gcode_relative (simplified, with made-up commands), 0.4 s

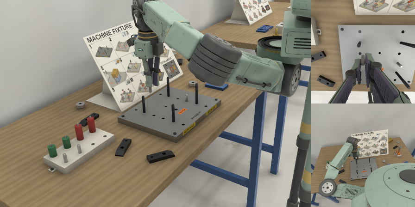R 620 49 144, 1 1 -100, -30 -95 -1, 9. Base. Camera 241 1002 581, 32 -83 -45, -94 -33 -6

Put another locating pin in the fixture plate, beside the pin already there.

G91 G1 X-35.8 Y-76.8 Z-31.0 A0.0 B0.0 C0.0 S6.6
